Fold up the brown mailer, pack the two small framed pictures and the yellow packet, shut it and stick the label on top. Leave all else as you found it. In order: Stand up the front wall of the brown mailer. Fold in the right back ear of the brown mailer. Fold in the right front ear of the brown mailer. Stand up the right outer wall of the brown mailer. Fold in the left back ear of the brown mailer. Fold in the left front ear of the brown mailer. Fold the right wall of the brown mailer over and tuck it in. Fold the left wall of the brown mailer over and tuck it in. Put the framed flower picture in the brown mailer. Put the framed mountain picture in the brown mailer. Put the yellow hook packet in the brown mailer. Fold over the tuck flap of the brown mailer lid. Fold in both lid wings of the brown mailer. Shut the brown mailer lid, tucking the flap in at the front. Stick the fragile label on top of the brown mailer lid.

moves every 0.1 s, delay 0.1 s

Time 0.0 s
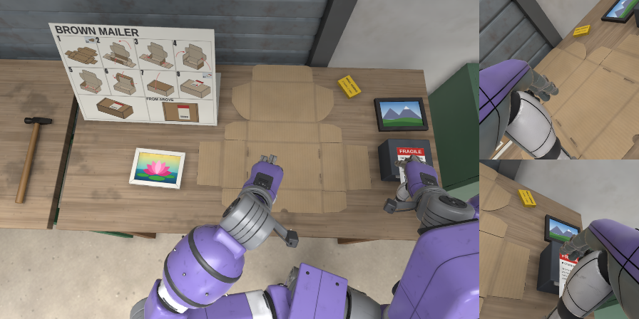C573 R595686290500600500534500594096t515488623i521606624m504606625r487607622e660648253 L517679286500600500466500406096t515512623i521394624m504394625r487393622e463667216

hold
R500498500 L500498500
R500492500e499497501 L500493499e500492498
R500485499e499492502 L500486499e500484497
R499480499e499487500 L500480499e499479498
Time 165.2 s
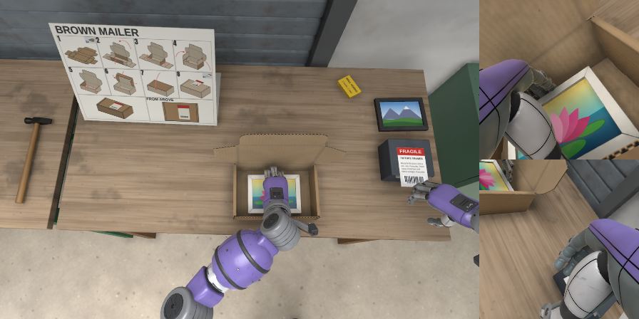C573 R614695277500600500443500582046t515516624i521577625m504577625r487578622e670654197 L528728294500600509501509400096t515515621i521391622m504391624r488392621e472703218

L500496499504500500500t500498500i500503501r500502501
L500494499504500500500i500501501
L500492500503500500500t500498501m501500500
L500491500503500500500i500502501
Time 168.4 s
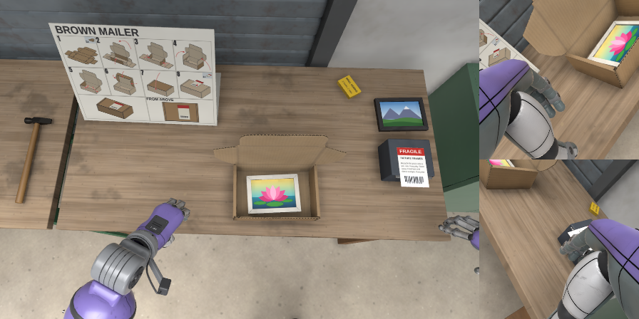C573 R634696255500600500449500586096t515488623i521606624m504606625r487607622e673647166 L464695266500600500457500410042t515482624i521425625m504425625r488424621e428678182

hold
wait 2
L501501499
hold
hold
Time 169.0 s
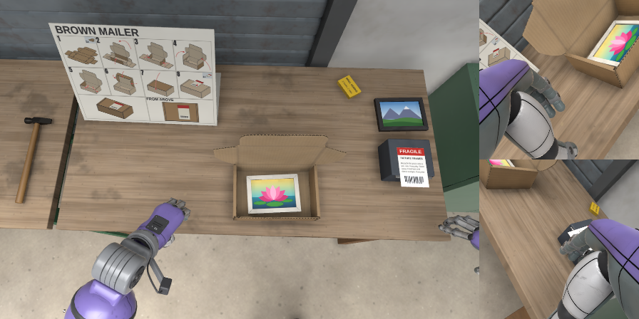C573 R634696255500600500449500586096t515488623i521606624m504606625r487607622e673647166 L464695266500600500457500410042t515482624i521425625m504425625r488424621e428678183

hold
B500499503
B501495514
B503489529
L501500501 B505484544
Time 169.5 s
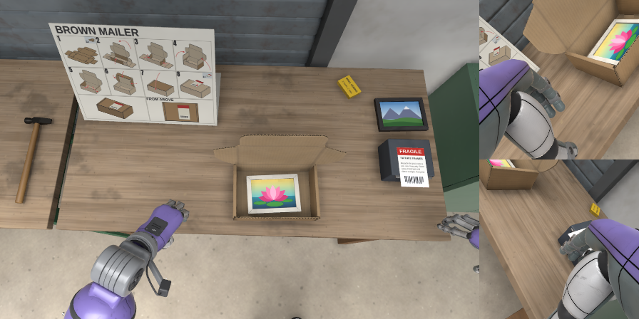C573 R633696257500600500447500585096t515488623i521606624m504606625r487607622e674647168 L463695264500600500459500409042t515482624i521425625m504425625r488424621e428678181

B507480556
B508477565
B509476568
B509476568
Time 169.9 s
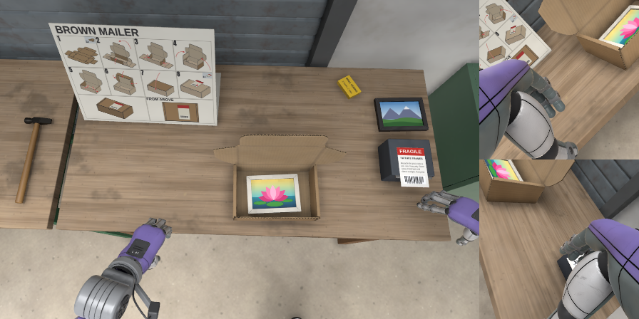C573 R623696273500600500434500575096t515488623i521606624m504606625r487607622e678647192 L454695253500600500474500403042t515482624i521425625m504425625r488424621e433678164

B508477565
B506481555
B505485543
B503490527
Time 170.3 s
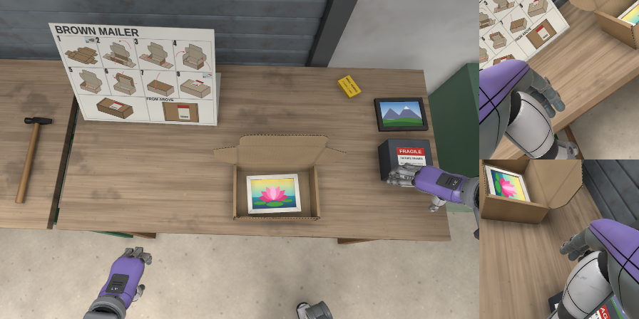C573 R607697289500600500421500561096t515488623i521606624m504606625r487607622e677647221 L446695237500600500493500400042t515482624i521425625m504425625r488424621e442678146

B501496512
hold
hold
hold
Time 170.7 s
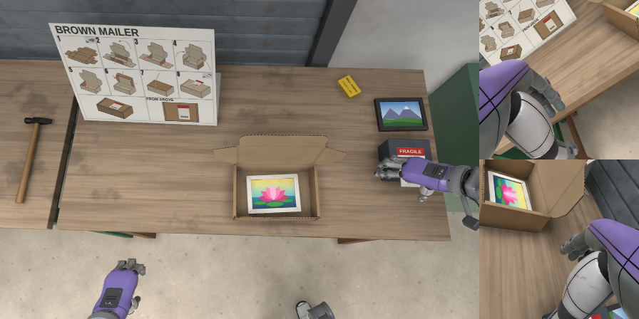C573 R603696293500600500418500557096t515488623i521606624m504606625r487607622e675647228 L444695233500600500498500400042t515482624i521425625m504425625r488424621e445678142

hold
R508504522500507500500
R516506543500514500500
R518508552500517500500
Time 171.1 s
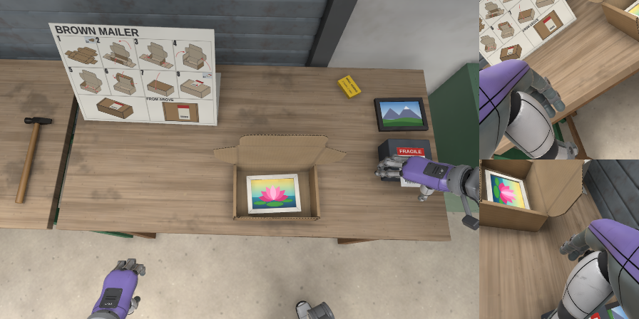C573 R604697296500600500420500560096t515488623i521606624m504606625r487607622e675647229 L444695233500600500498500400042t515482624i521425625m504425625r488424621e445678142

R518508553500518500500
R518508552500518500500
R519508552501517500500
R519508552501517499500
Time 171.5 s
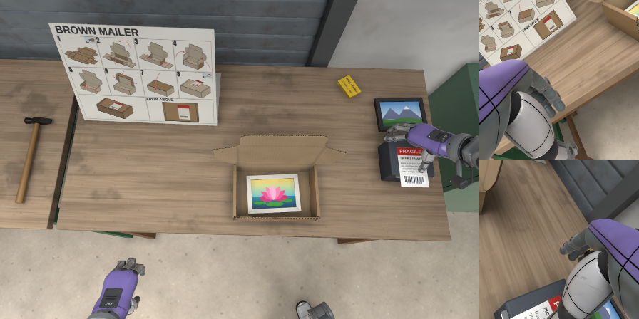C573 R612700319499600499438500579096t515488623i521606624m504606625r487607622e670650240 L444695233500600500498500400042t515482624i521425625m504425625r488424621e445678142

R518508551501517499500
R518508551501518500500
R518508551501518500500
R518509552501518499500
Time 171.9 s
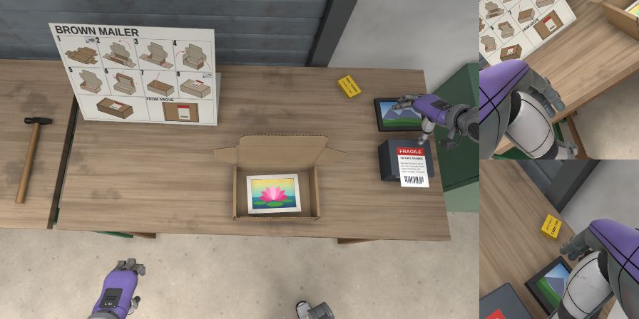C573 R620704341499600499461500592096t515488623i521606624m504606625r487607622e662655252 L444695233500600500498500400042t515482624i521425625m504425625r488424621e445678142

R517512546501518499500e469507528
R513526524501519499500e484506512
R508536501502518499500e501507498
R504526494502512499500
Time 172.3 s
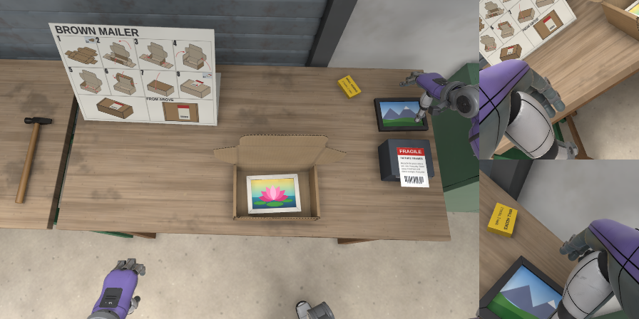C573 R627711359499600499487501599096t515488623i521606624m504606625r487607622e650659263 L444695233500600500498500400042t515482624i521425625m504425625r488424621e445678142

R501509497
hold
hold
hold
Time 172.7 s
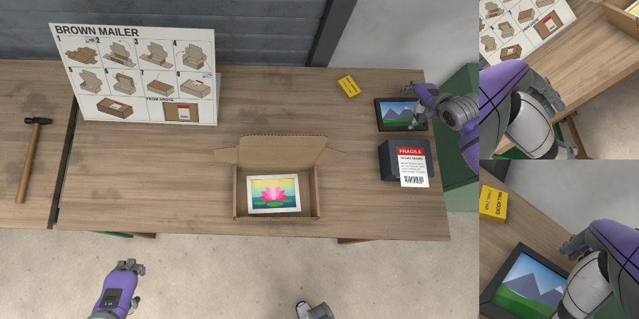C573 R628718357500600501498499600096t515488623i521606624m504606625r487607622e652660262 L444695233500600500498500400042t515482624i521425625m504425625r488424621e445678142

hold
Rt500498500i500503499m500501500
Rt500491496i500511494m500507496r500503498
Rt500484491i500517490m500512492r500507495
Rt503481487i500520486m500519487r500517489
Rt502484488m500514490r500517487
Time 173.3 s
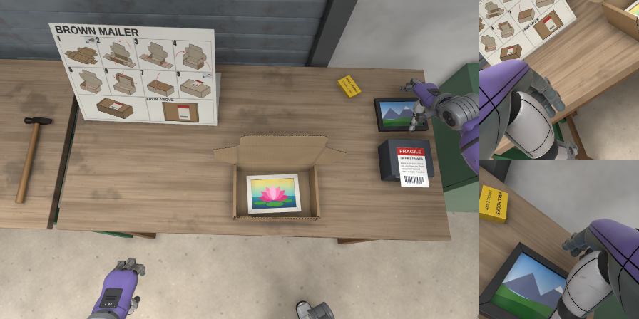C573 R628718357500600501498499600096t515476617i521616619m504615620r487612619e652660262 L444695233500600500498500400042t515482624i521425625m504425625r488424621e445678142

Rt499491492i500510491m500511491
Ri500504495m500506495r500508493
Rt499499498m500504496r500505496
R500501500t500501500i500494504m500498502r500499501
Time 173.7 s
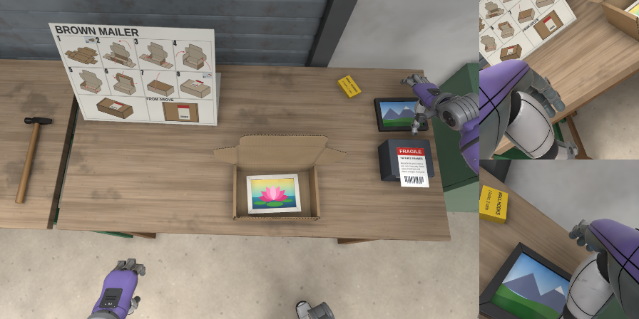C573 R628718357500600501498499600096t515464607i521630608m504629609r487628606e652660262 L444695233500600500498500400042t515482624i521425625m504425625r488424621e445678142

R501510501t500507506i500493506m500495505r500496504
R501520502500499500500i500493505m500495504
R501525501t500504504i500494504m500494504r500496504
R500524500t500502502m500495504r500495504
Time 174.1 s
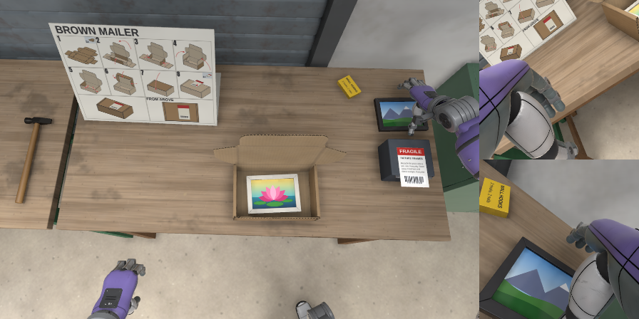C573 R628723358500600501497499600096t515470612i521623613m504625613r487625609e651661262 L444695233500600500498500400042t515482624i521425625m504425625r488424621e445678142

R500519500t500502501
R500512500
R500507500t500502501m500499500
Rt500504502i500497502m500497501
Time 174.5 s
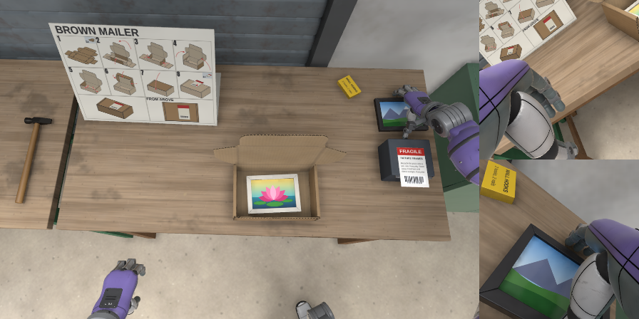C573 R628731358500600501497499600096t515472613i521620615m504621617r487621613e649664263 L444695233500600500498500400042t515482624i521425625m504425625r488424621e445678142

R500500500t500501501i500501500m500499500
Rt500502501i500498501m500499500
Rt500500501i500499501m500499501r500498501
Rt500505503i500493505m500494505r500492505
Rt500511507i500490507m500490508r500488507
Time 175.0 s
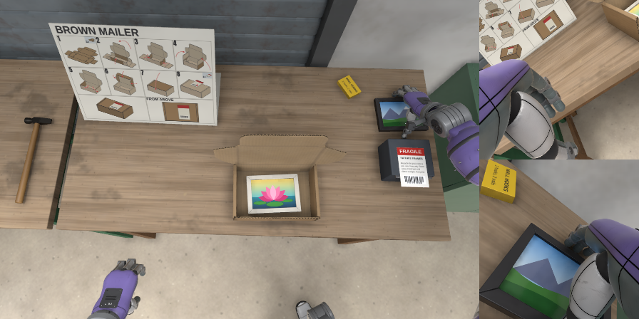C573 R628731358500600501497499600096t515475616i521618617m504619617r487620614e649665263 L444695233500600500498500400042t515482624i521425625m504425625r488424621e445678142

Rt500505503i500498501m500500499r500494504
Rt500504501i500498500m500501498r500497502
Rt501504502i500494503m500496502r500498502
Rt500503502m500499502r500500501
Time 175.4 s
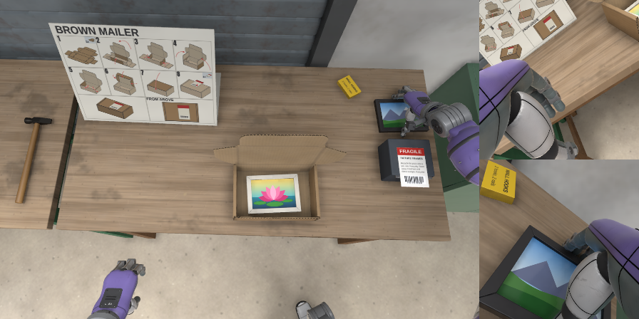C573 R628730358500600501497499600096t515482620i521612621m504615620r487611619e649665263 L444695233500600500498500400042t515482624i521425625m504425625r488424621e445678142

Rt500503501i500496501m500505497r500499500
Rt500504500
Rt500503500i500498500m500506495
Rt500504500i500498500m500502498
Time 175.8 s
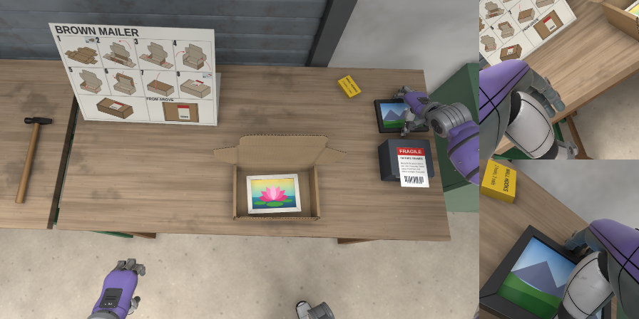C573 R628731358500600501497499600096t515484621i521610622m504618618r487610620e649665263 L444695233500600500498500400042t515482624i521425625m504425625r488424621e445678142

Rt500504501i500495502m500499500
Rr500499501
Rt500503501i500496502
Rt500501501i500498501m500501500r500499500
Rt500501500i500501499m500501500r500500499
Rt500501500i500501499m500499501
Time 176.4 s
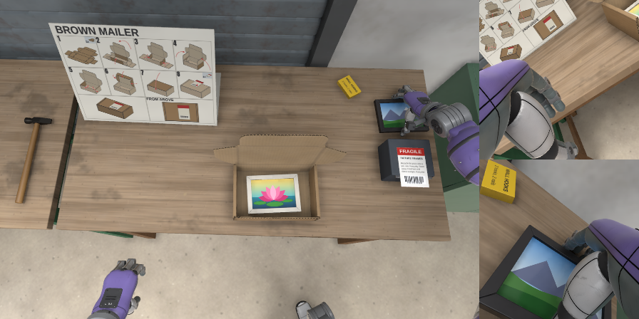C573 R628731358500600501497499600096t515484620i521610622m504618617r487609620e649665263 L444695233500600500498500400042t515482624i521425625m504425625r488424621e445678142

Rm500497502r500501500
Ri500499500m500496502
Rm500496502
Rm500497502
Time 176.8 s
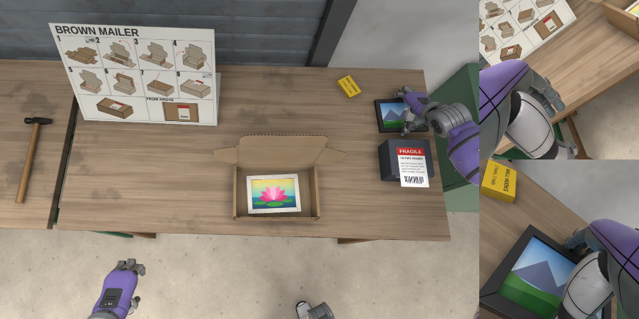C573 R628731358500600501497499600096t515484620i521611621m504616619r487610619e649665263 L444695233500600500498500400042t515482624i521425625m504425625r488424621e445678142

hold
Rt500497499i500502499r500499501
Rm500496503
hold
Rm500496503r500499500
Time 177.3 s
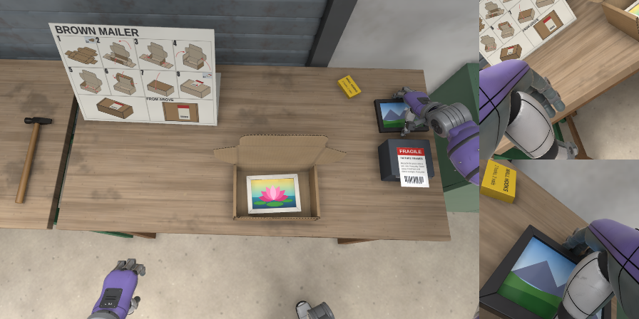C573 R628731358500600501497499600096t515482619i521612620m504613622r487610620e649665263 L444695233500600500498500400042t515482624i521425625m504425625r488424621e445678142

Rt500504502i500498501m500499500r500499500
Rt500506502i500497501m500499499
R500501499499500500500t500506502m500498499
Ri500498501r500498501
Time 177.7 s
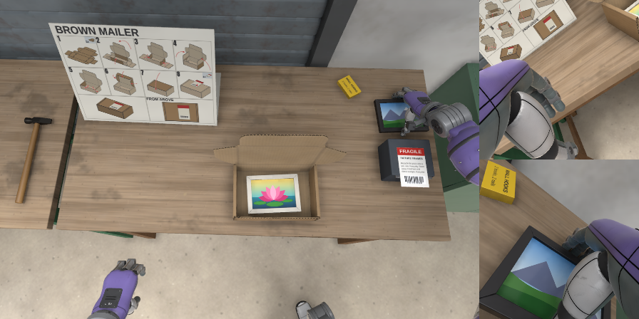C573 R628730358500600501497499600096t515484620i521611621m504612623r487609620e649665263 L444695233500600500498500400042t515482624i521425625m504425625r488424621e445678142

Rr500499500
Rr500498501
Ri500497501
R500501501
Rr500497501
hold
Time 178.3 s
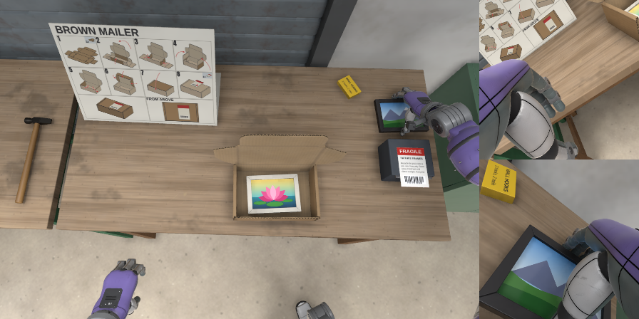C573 R628730358500600501497499600096t515486621i521610621m504610622r487610620e649665263 L444695233500600500498500400042t515482624i521425625m504425625r488424621e445678142

R500501500
Rt499503501
Rt499508502i499495502m500498501r500497501
Rt499515503i499491503m500496501r500496501
Rm500495501
Rt500515503i500490503r501495501
R500498500t499514503m500494502
R500495500
R500492501r500496501
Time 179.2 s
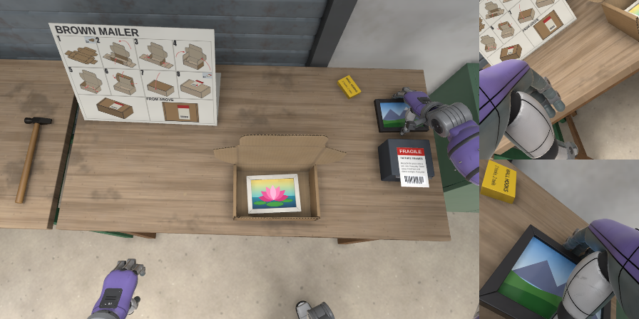C573 R628730357500600500497500600096t516487622i521610621m504610622r487609620e649664263 L444695233500600500498500400042t515482624i521425625m504425625r488424621e445678142

R500491501
R500493500
hold
hold
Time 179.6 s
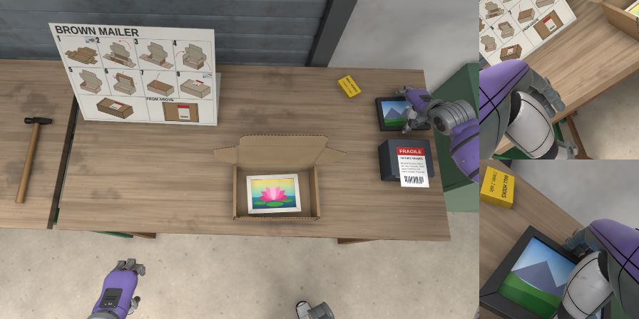C573 R628727358500600500497500600096t515487622i521610621m504610623r487609620e650664263 L444695233500600500498500400042t515482624i521425625m504425625r488424621e445678142

hold
R500495500t498517503i500489503
R500490500t498519503i500488504
R500485500m500494501
R500482500r501495501
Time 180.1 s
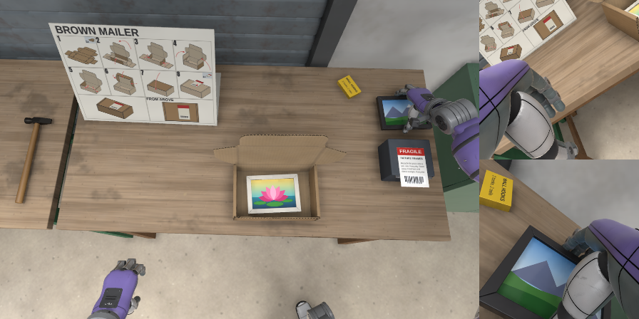C573 R628725358500600500497500600096t515487622i521610621m504610623r487610620e650663263 L444695233500600500498500400042t515482624i521425625m504425625r488424621e445678142

R500478500i500487504
R500474499
R499471494
R498472488
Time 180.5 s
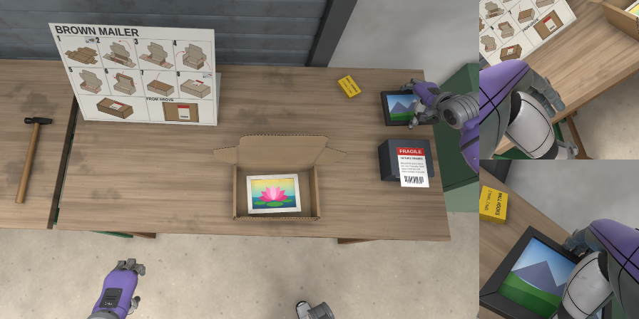C573 R628716358500600501497499600096t515488622i521611621m504610623r487610620e652660262 L444695233500600500498500400042t515482624i521425625m504425625r488424621e445678142

R496475482
R495480477500500500500
R495483473
R494486471500500500500
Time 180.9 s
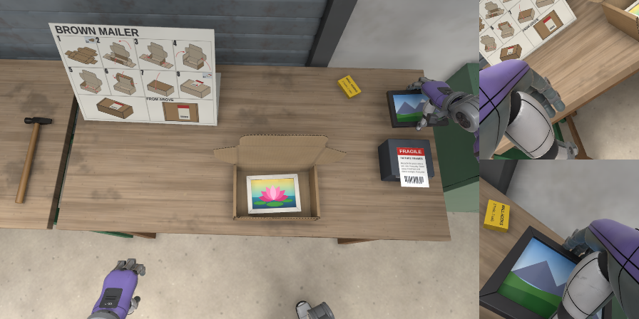C573 R626705350500600501497499600096t515488622i521611621m504610623r487610620e658656257 L444695233500600500498500400042t515482624i521425625m504425625r488424621e445678142

R493488470
R493488469500500500500
R494488469t498517503m501493501
R494489469500500501500
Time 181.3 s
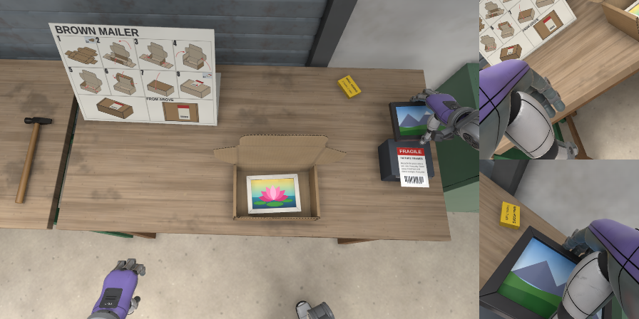C573 R624699337500600502497498600096t515488622i521611621m504610623r487610620e665653248 L444695233500600500498500400042t515482624i521425625m504425625r488424621e445678142

R493489469500500501500
R493489469
R493489469500500500500e510498483
R493489469
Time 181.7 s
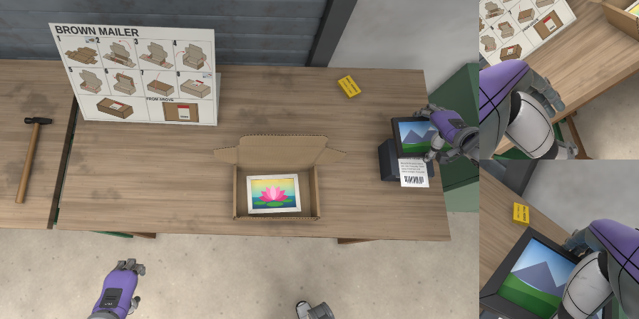C573 R621694324500600503497497600096t515487622i522610622m504610623r488609620e671649240 L444695233500600500498500400042t515482624i521425625m504425625r488424621e445678142

R493488469
R493488470500500500500
R492489471
R490489471
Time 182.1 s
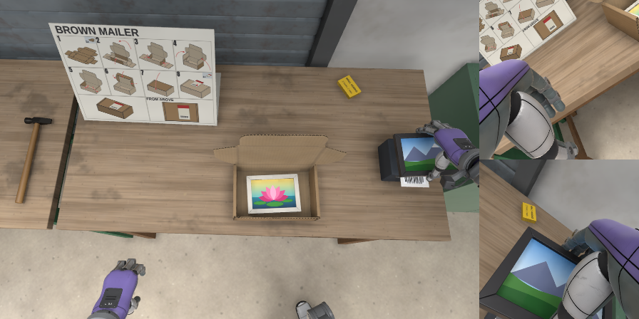C573 R618689310500600504498496600096t515487622i522610622m504610623r488609620e674648232 L444695233500600500498500400042t515482624i521425625m504425625r488424621e445678142

R485489473500500500500
R479489477
R476490481
R473491484500500500500
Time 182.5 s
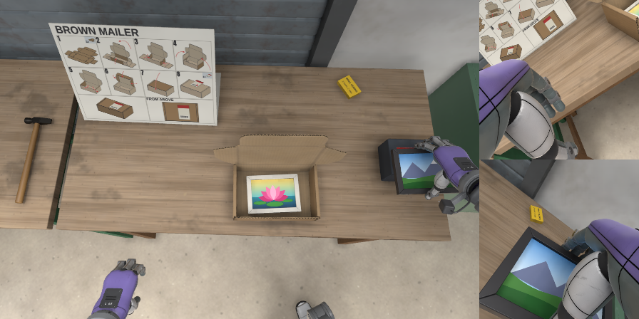C573 R612684298500600505498495600096t515487622i522610622m504610623r488609620e675647230 L444695233500600500498500400042t515482624i521425625m504425625r488424621e445678142

R471492489t500517503i499488503m500494501r500494502
R469493492
R468493493
R467493493
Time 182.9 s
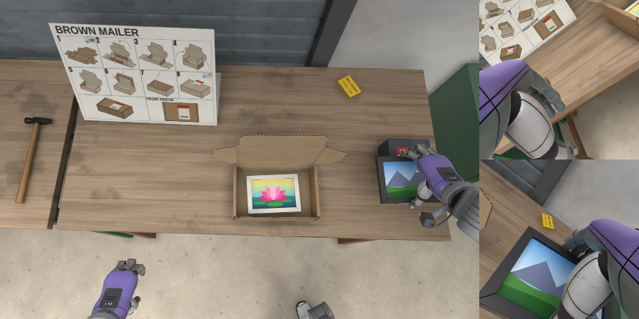C573 R599681293500600506498494600096t515487622i521609622m504609623r487609620e670649241 L444695233500600500498500400042t515482624i521425625m504425625r488424621e445678142

R468493493501500500500e475504535
R468493493e472502534
R468494493e468500533
R468494494
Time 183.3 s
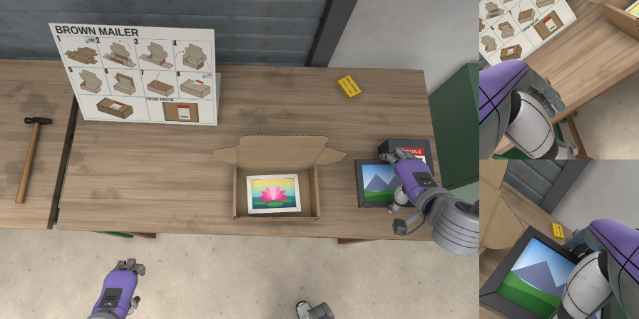C573 R585678290500600507498493600096t516487622i521610622m504609623r487609620e659651256 L444695233499600500498500400042t515482624i521425625m504425625r488424621e445677142

R467493494
R467494493t497517503i500488504r500493502e465493525
R467494493501500500500e466486521
R467495493e467484518
